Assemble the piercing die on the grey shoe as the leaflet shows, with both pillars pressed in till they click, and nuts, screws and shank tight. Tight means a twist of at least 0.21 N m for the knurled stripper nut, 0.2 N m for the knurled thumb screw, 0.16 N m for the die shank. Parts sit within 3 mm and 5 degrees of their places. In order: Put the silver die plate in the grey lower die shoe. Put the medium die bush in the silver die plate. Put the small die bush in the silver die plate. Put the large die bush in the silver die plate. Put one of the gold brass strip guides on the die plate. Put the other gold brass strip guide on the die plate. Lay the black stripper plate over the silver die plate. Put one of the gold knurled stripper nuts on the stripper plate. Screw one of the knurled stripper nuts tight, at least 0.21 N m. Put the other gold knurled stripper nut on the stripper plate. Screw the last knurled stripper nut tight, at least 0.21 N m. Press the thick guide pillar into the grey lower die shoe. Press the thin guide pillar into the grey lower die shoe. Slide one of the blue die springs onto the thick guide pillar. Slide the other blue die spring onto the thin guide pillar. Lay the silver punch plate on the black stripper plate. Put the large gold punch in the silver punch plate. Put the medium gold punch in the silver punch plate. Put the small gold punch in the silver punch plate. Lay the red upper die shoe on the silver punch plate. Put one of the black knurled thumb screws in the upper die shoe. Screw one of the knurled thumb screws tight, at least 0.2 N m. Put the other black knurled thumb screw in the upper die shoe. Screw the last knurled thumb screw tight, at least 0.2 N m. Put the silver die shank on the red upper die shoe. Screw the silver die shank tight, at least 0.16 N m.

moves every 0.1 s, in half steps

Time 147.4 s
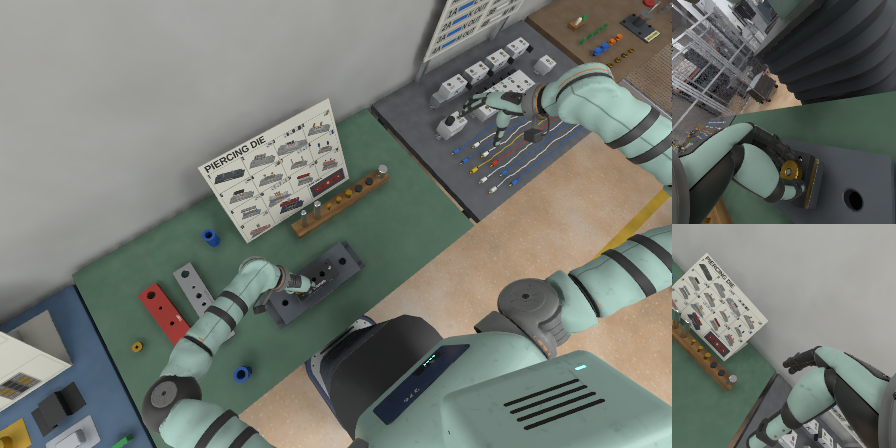C568 R591635360500600500440500580080t513490603i520589604m505590605e658599290 L492728286500600500400500496022t513481605i520448606m505446606e441656227

Lt503469489i497513494m500512494
Lt503467486i497515493m500514493
L500496498500502500500t503469487i497516494m499515493
L498496500500516500500
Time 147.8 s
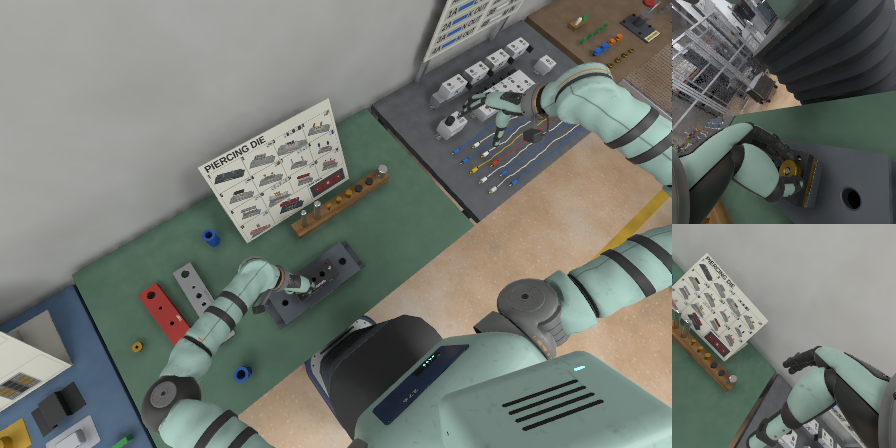C568 R591635360500600500440500580080t513490603i520589604m505590605e658599290 L492728286500600500400500498018t513478604i520449605m505445605e441656227

L496496500500530500500
L494496502500536500500
L492496502502538500500
L492496502502536502500t498472489i497518493m501516493e518496528
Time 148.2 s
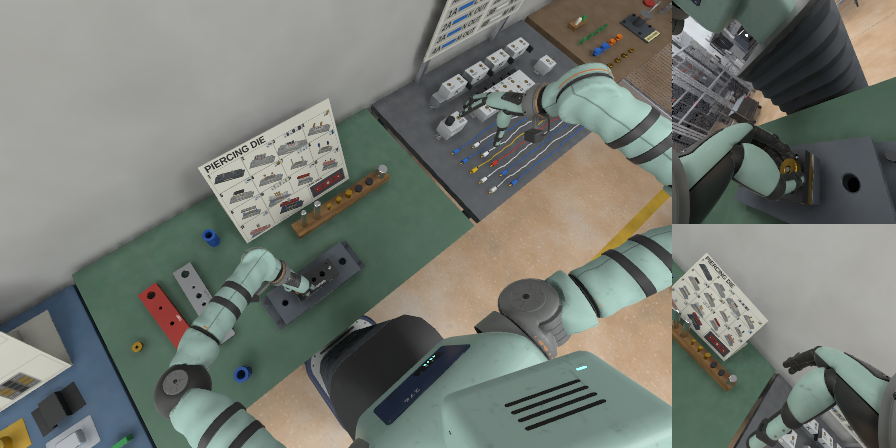C568 R592635360500600500440500580080t513490603i520589604m505590605e658599290 L492728286500600500403500525017t518476604i520447606m503445605e445658231

L494498504500536502500e522494532
L496498504500538502500
L496496504500538502500t494473489i496520492
L496496504500538502500
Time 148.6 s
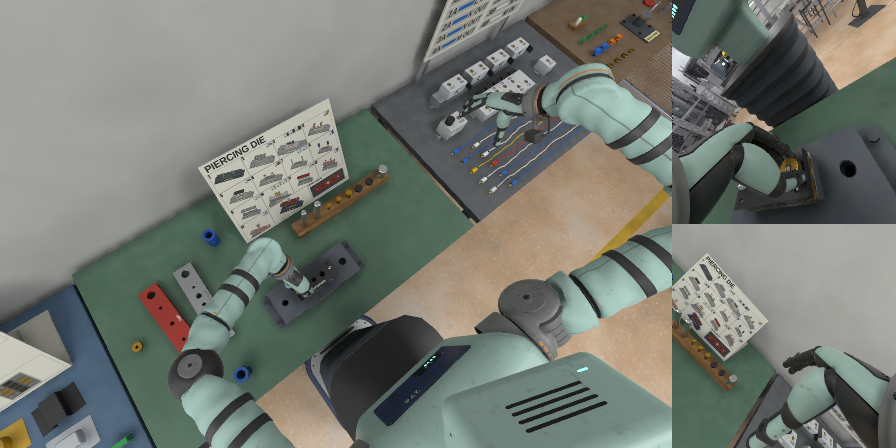C568 R591635360500600500440500580080t513490603i520589604m505590605e658599291 L492728287500600500413500550017t520475604i520446606m504445605e449657238

L496498504502538500500t492474488
L498498506502538500500
L498496506500536502500t490474488i498522491
L498496506500524502500t488474489
